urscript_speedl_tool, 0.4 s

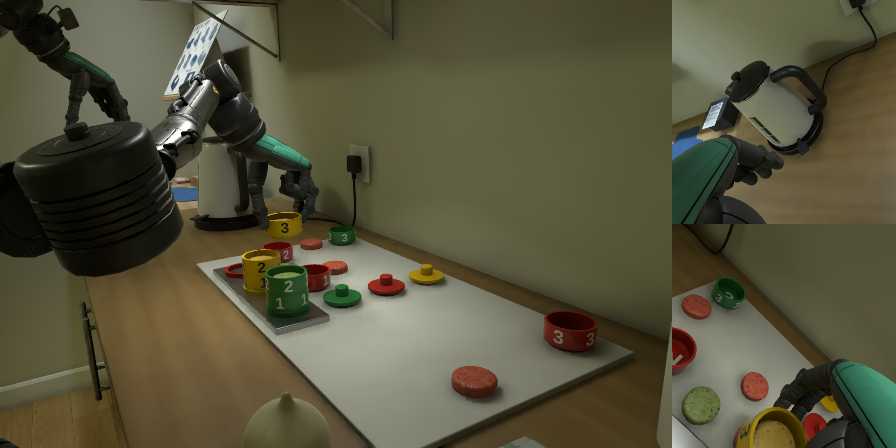R -90 176 770, 2 100 0, 78 -1 63, 49, tips 15 15 124, 24 79 125, 6 79 125, -11 42 56, -22 42 51. L -445 33 965, 0 100 0, -51 0 -86, 96, tips 15 12 123, 21 -106 124, 4 -106 125, -13 -107 122, -28 -104 102. Base. Camera 305, -1 24 97, 100 4 0

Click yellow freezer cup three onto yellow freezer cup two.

speedl(in_tool([0.012, -0.075, -0.001, 0.00, 0.00, 0.00]), a=5) # right
rq_move(163) # right
set_thumb([0.000, 0.000, 0.000]) # right
set_index([0.000, 0.000, 0.000]) # right
set_middle([0.000, 0.000, 0.000]) # right
set_ring([0.000, 0.000, 0.000]) # right
set_little([0.000, 0.000, 0.000]) # right
speedl(in_tool([0.000, 0.000, 0.000, 0.00, 0.00, 0.00]), a=5) # left
rq_move(0) # left
set_thumb([0.000, 0.000, 0.000]) # left
set_index([0.000, 0.000, 0.000]) # left
set_middle([0.000, 0.000, 0.000]) # left
set_ring([0.000, 0.000, 0.000]) # left
set_little([0.000, 0.000, 0.000]) # left
set_base([0.000, 0.000, 0.000])
